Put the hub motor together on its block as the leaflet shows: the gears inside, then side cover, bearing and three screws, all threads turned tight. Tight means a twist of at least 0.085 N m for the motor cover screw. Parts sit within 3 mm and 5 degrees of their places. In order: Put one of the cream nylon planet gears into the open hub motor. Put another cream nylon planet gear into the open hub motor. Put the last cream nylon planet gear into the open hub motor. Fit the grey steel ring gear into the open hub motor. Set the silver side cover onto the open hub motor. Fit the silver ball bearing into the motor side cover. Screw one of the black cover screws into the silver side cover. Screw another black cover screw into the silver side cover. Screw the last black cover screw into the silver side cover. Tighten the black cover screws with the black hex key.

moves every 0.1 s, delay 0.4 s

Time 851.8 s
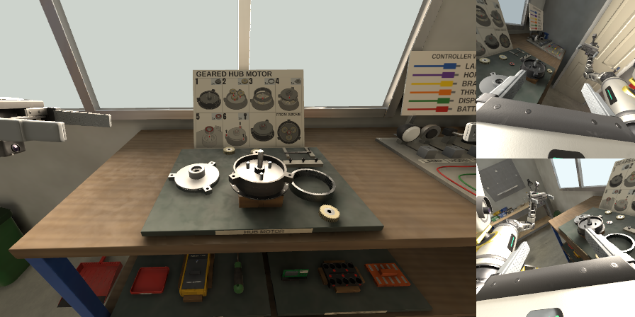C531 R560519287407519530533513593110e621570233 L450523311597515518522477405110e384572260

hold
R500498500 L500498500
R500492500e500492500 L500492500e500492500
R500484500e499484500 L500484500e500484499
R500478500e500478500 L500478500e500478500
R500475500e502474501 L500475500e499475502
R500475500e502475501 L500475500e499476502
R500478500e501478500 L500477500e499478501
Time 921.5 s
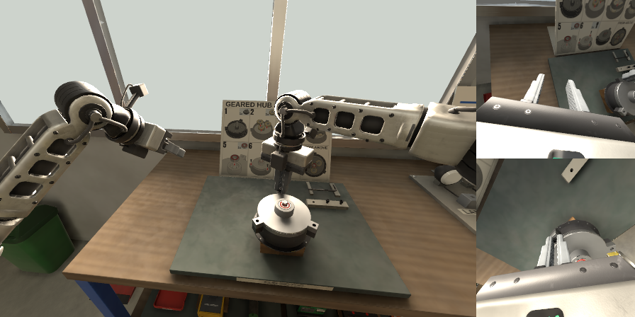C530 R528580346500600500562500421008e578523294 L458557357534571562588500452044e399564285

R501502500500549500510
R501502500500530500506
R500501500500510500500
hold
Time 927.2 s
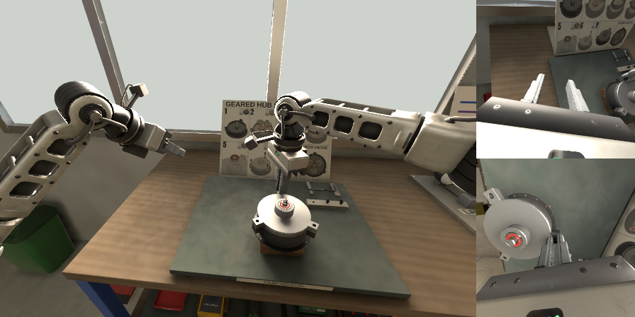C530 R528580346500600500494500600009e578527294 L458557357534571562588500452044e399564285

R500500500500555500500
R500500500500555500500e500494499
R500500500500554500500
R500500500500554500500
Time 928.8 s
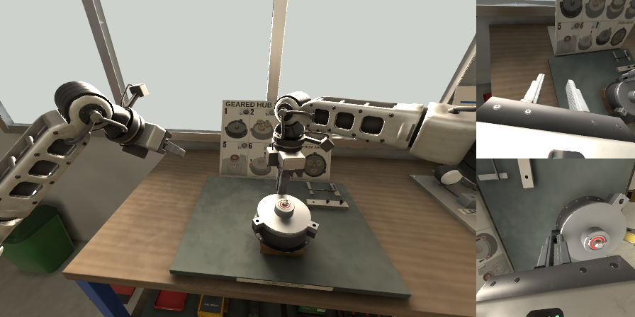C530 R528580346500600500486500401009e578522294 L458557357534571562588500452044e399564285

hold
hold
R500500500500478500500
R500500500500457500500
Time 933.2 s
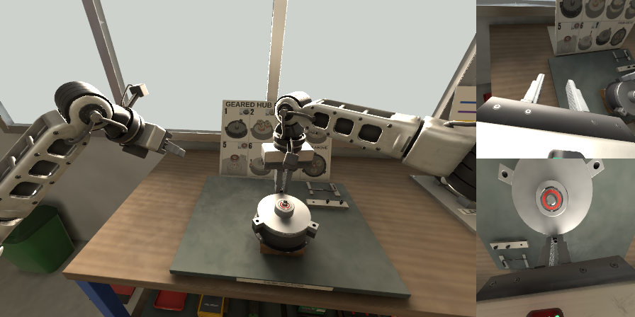C530 R528580346500600500401500514009e579528294 L458557357534571562588500452044e399564285

R500500500500555500500
R500500500500555500500
R500500500500554500500
R500500500500554500500
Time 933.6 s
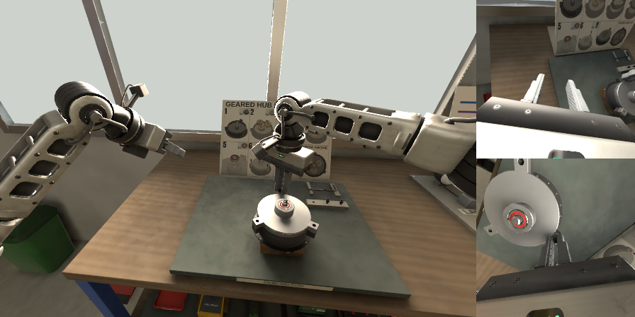C530 R528580346500600500452500588009e578527294 L458557357534571562588500452044e399564285

R500500500501554500500
R500500500501555500500
R500500500500555500500
R500500500500554501500e501495499
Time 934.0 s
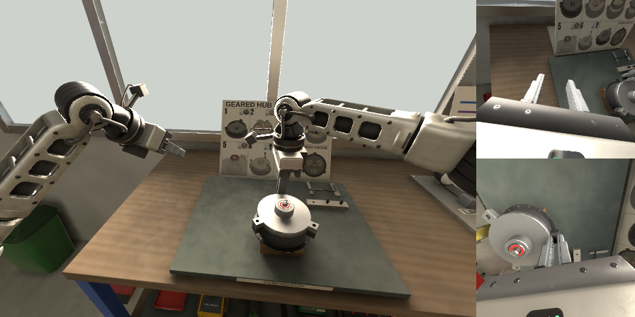C530 R528580346500600500533500594009e578527294 L458557357534571562588500452044e399564285

R500500500500554500500
R500500500500554500500
R500500500500554500500
R500500500500555500500
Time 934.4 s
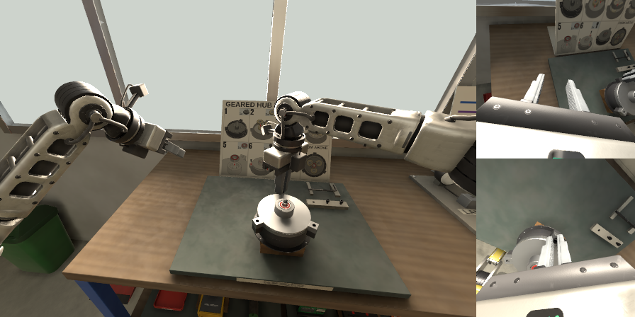C530 R528580346500600500588500548009e578526294 L458557357534571562588500452044e399564285

R500500500500555500500
R500500500500554500500
R500500500500554500500
R500500500500555500500
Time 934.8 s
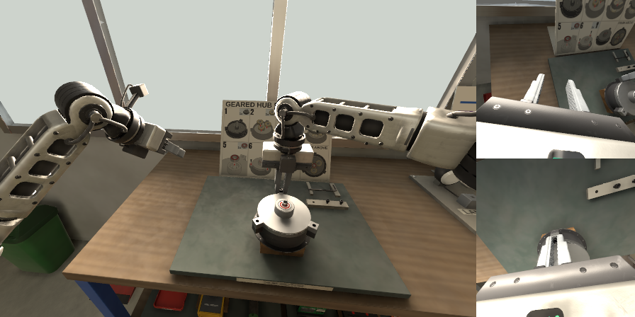C530 R528581346500600500590500457009e578525294 L458557357534571562588500452044e399564285

R500499500500555500500
R500499500500554500500
R500499500500554500500
R500499500500551500510
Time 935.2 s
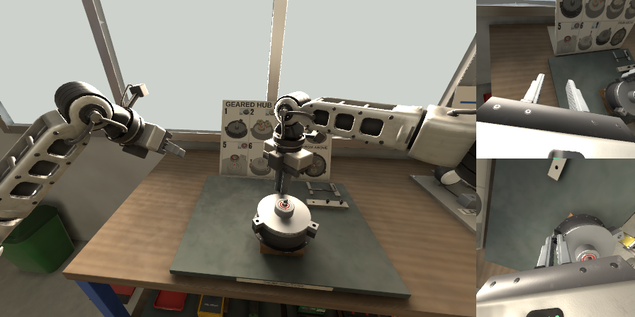C530 R528581346500600500538500408009e578524294 L458557357534571562588500452044e399564285

R500499500500531500505
R500500500500510500500
hold
R500500500500500500500
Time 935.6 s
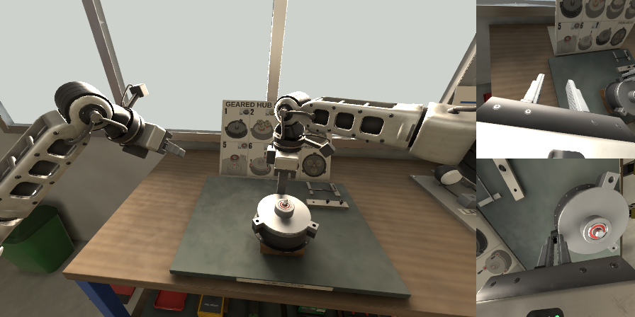C530 R528580346500600500459500409019e578523294 L458557357534571562588500452044e399564285

R500500500
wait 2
R500500500500477500500
R500500500500454500500
R500500500500446500500e500500500
R500500500500446500500
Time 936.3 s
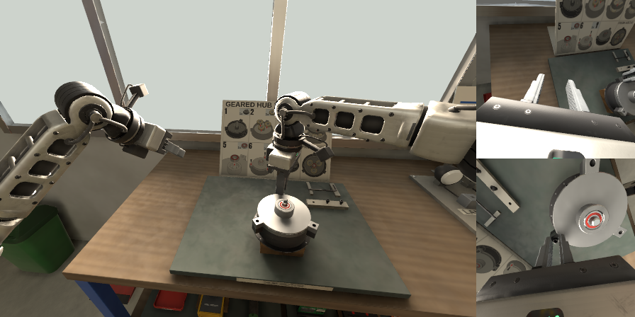C530 R528580346500600500451500413014e578522294 L458557357534571562588500452044e399564285

R500500500500446500500
R500501500500445500500
R500500500500445500500
R500500500500446500500
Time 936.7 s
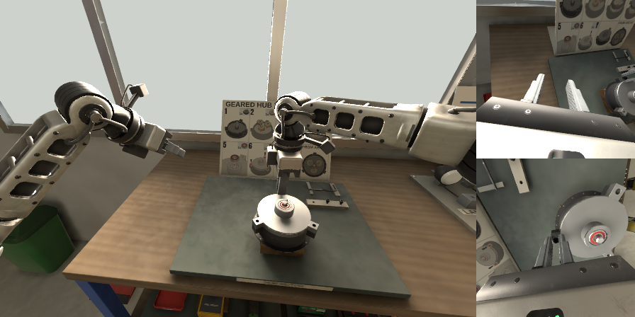C530 R528580346500600500515500401014e578523294 L458557357534571562588500452044e399564285

R500500500500446500500
R500500500500446500500
R500500500500446500500
R500500500500445500500
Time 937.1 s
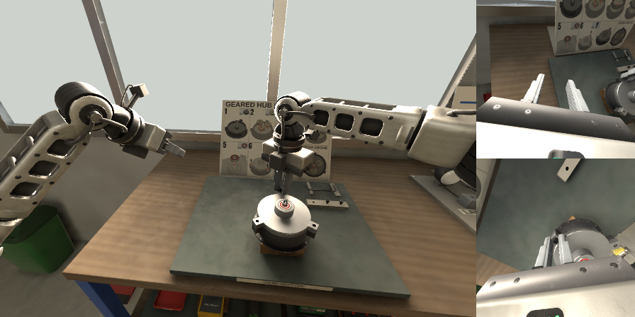C530 R528581346500600500589500454014e578525294 L458557357534571562588500452044e398564285

R500500500500445500500
R500500500500446500500
R500500500500446500500
R500500500500446500500
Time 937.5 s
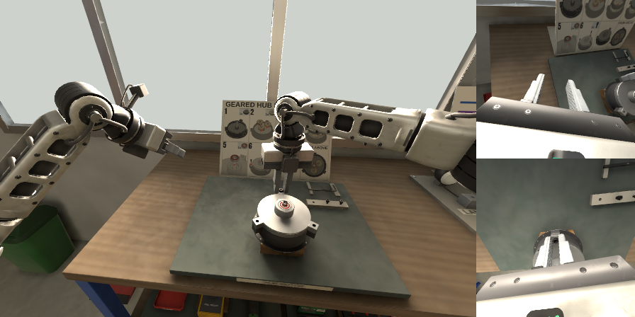C530 R528580346500600500594500535014e578526294 L458557357534571562588500452044e398564285

R500500500500446500500
R500500500500445500500
R500500500500445500500
R500500500500446500500
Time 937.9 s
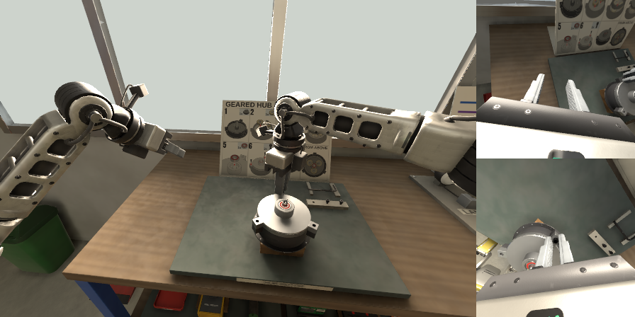C530 R528580346500600500547500588014e578527294 L458557357534571562588500452044e398564285

R500500500500446500500
R500500500500446500500
R500500500500446500500
R500500500500446500500
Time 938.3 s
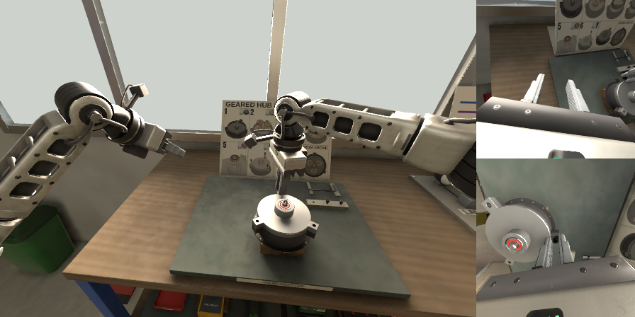C530 R528580346500600500466500594014e578528294 L458557357534571562588500452044e398564285

R500500500500445500500e501497499
R500500500500449500500
R500500500500469499500
R500500500500490499500
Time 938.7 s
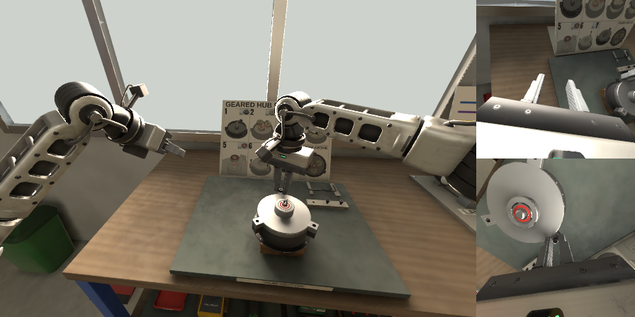C530 R528580346500600500408500538014e579529294 L458557357534571562588500452044e398564285

hold
R500500500500500500486
hold
R500500500
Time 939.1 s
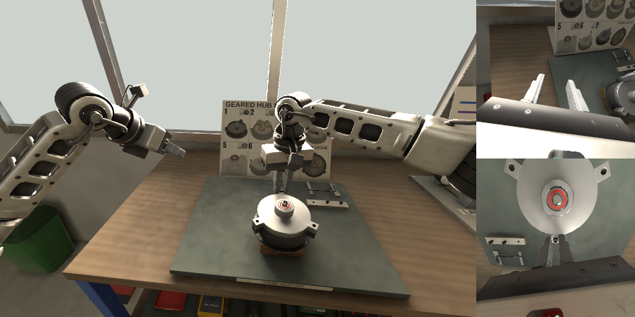C530 R528581346500600500402500480014e578528294 L458557357534571562588500452044e398564285

hold
R500500500500504500500
R500500500500523500500
R500500500500544500500
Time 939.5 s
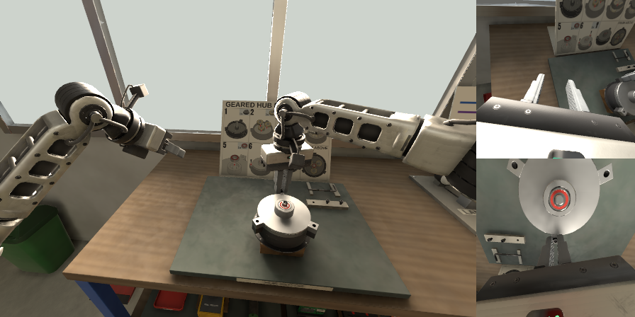C530 R528581346500600500402500480009e578528294 L458557357534571562588500452044e398564285

R500500500500553501500
R500500500500554501500
R500500500500554500500
R500500500500554500500
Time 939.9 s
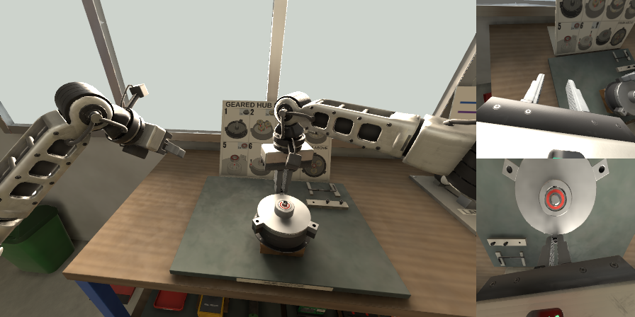C530 R528581346500600500400500504009e578528294 L458557357534571562588500452044e398564285

R500500500500554500500
R500500500500555500500
R500500500500555500500
R500500500500554500500
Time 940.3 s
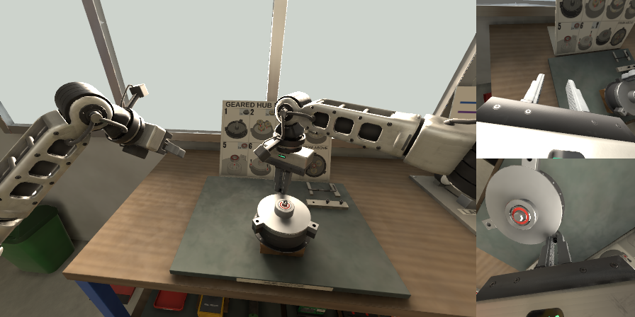C530 R528581346500600500444500583009e578528294 L458557357534571562588500452044e398564285

R500500500500554500500
R500500500500555500500
R500500500500555500500e500494499
R500500500500554500500
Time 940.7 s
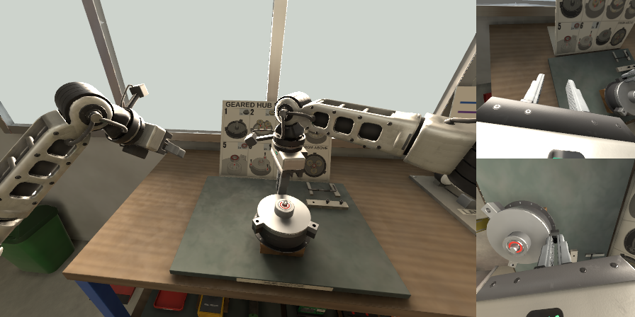C530 R528581346500600500514500599009e578527294 L458557357534571562588500452044e398564285

R500500500500554500500
R500500500500554500500
R500500500500554500500
R500499500500555500500
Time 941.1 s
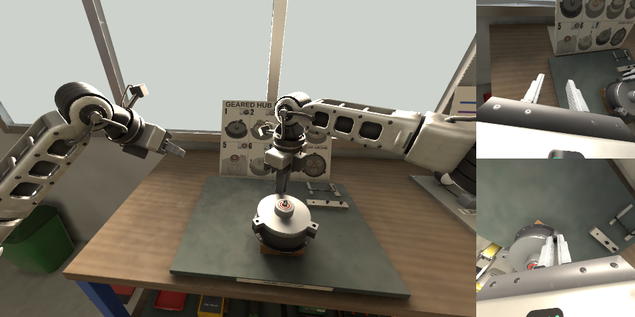C530 R528581346500600500583500556009e578526294 L458557357534571562588500452044e398564285

R500499500500555500500
R500499500500554500500
R500499500500554500500
R500499500500554500500
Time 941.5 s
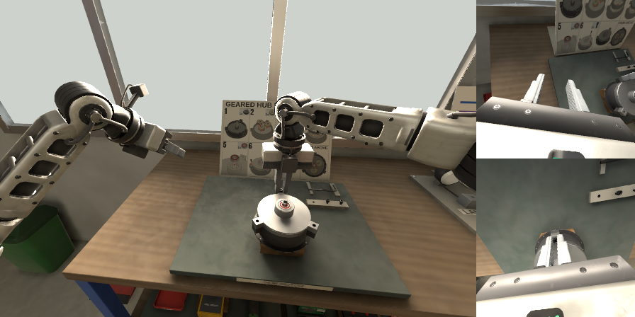C530 R528581346500600500597500476009e578525294 L458557357534571562588500452044e399564285

R500499500500554500500
R500499500500555500500
R500499500500555500500
R500499500500551500510
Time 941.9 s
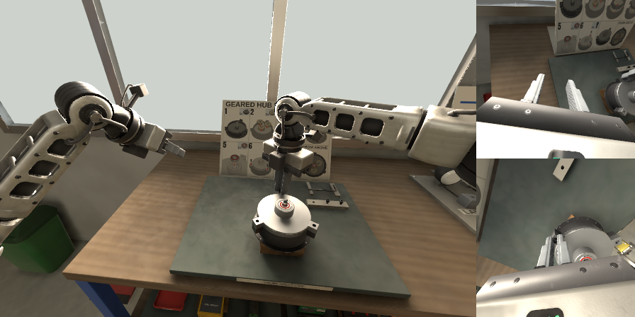C530 R528581346500600500538500408009e578524294 L458557357534571562588500452044e399564285

R500499500500531500505
R500499500500510500500
hold
hold
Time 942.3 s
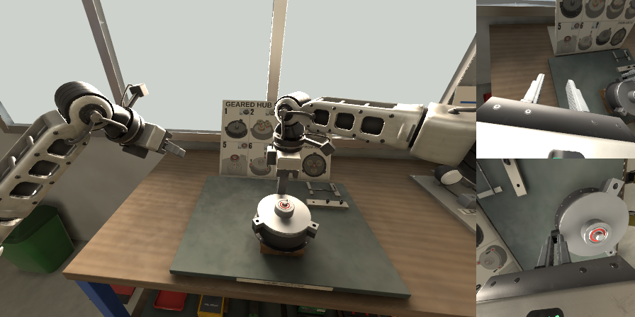C530 R528581346500600500467500406009e578523294 L458557357534571562588500452044e399564285

hold
R500500500500477500500
R500500500500454500500
R500501500500446500500
R500501500500446500500
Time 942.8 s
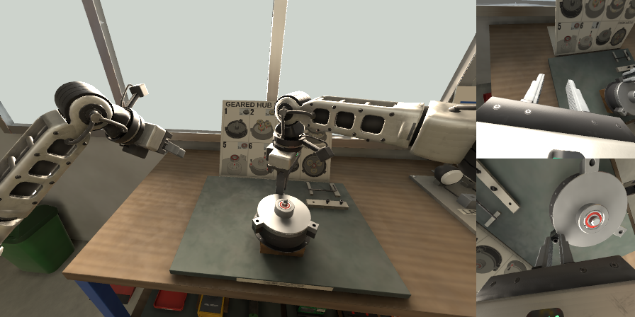C530 R528580346500600500451500413014e578522294 L458557357534571562588500452044e399564285

R501500500500446500500
R501500500500445500500
R500500500500445500500e500500500
R499500500501446500500
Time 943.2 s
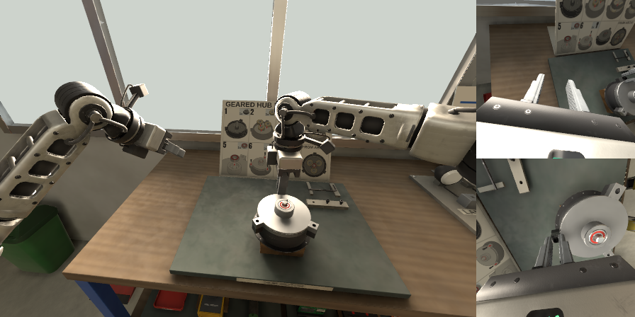C530 R528580346500600500514500401014e578524294 L458557357534571562588500452044e399564285

R499500500501446500500
R500500500500446500500
R501500500500446499500
R500500500500445499500
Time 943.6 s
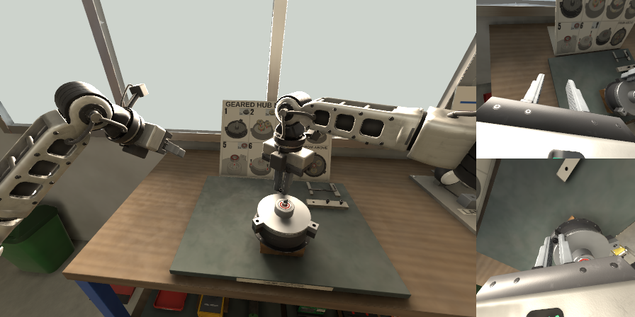C530 R528580346500600500583500444014e578525294 L458557357534571562588500452044e398564285

R499500500500445500500
R500500500500446500500
R501500500500446500500
R500500500500446500500
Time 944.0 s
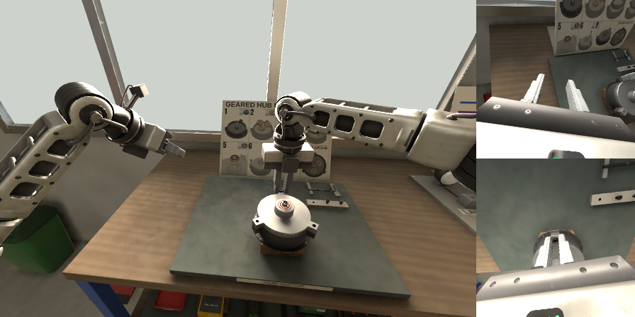C530 R528581346500600500597500524014e578526294 L458557357534571562588500452044e398564285

R500500500500446500500
R500500500500445500500
R500500500500445500500
R500500500500446499500
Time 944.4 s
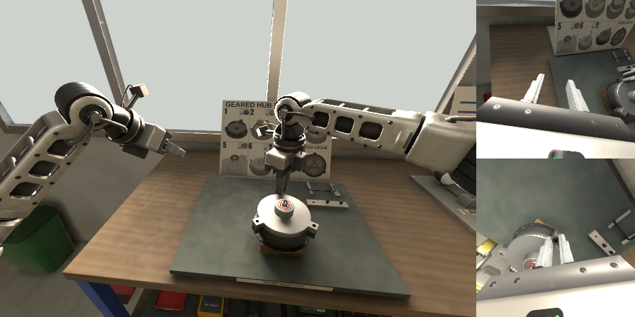C530 R528581346500600501538499592014e579527294 L458557357534571562588500452044e398564285

R500500500500446499500
R500500500500446500500
R500500500500446500500
R500500500500446500500
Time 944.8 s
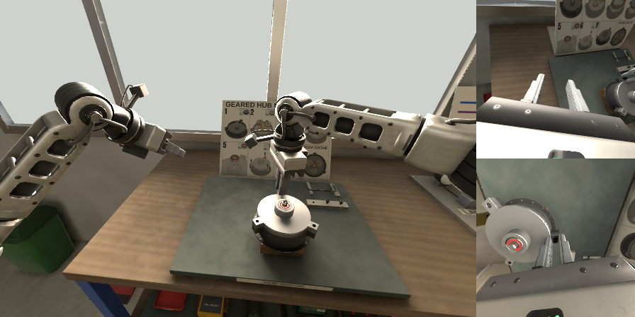C530 R528581346500600501466499594014e579528294 L458557357534571562588500452044e398564285

R500500500499445500500
R500500500500449499500
R500501500500469500500
R500501500500490500500
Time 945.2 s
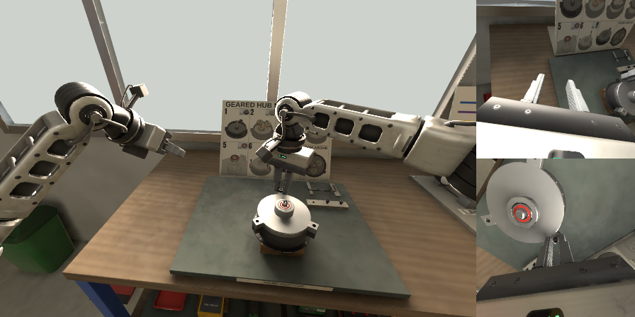C530 R528581346500600501404500529014e579529294 L458557357534571562588500452044e398564285

hold
R500500500500500500500
hold
R500500500500500500486
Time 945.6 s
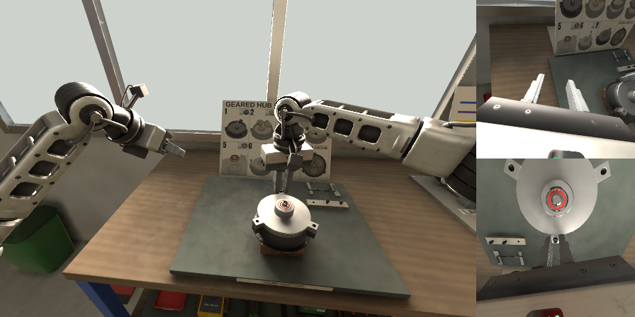C530 R528581346500600500402500480014e579530294 L458557357534571562588500452044e398564285

hold
hold
hold
R500500500500513500500
R500500500500535500500e499494500
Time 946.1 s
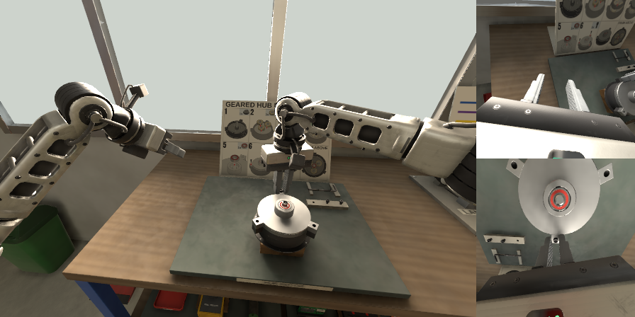C530 R528581346500600500402500480009e579530294 L458557357534571562588500452044e398564285

R500500500500549500500
R500500500500553500500
R500500500500554500500
R500500500500555500500
